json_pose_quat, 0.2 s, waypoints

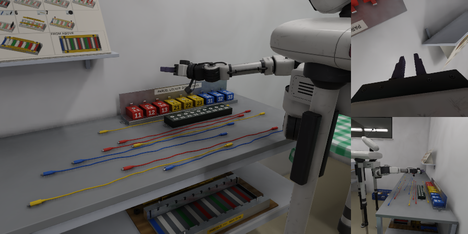R 871 114 260, 86 51 -3, -49 84 25, 24. Base. Camera -209 723 511, 79 -49 -36, -52 -85 0
{"arm": {"position": [0.871, 0.114, 0.260], "rotation": [0.643, -0.101, 0.710, 0.269], "gripper": 0.024}, "base": [0.000, 0.000, 0.000]}

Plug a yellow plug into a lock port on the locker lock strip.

{"arm": {"position": [0.879, 0.064, 0.230], "rotation": [0.633, 0.035, 0.736, 0.236]}}
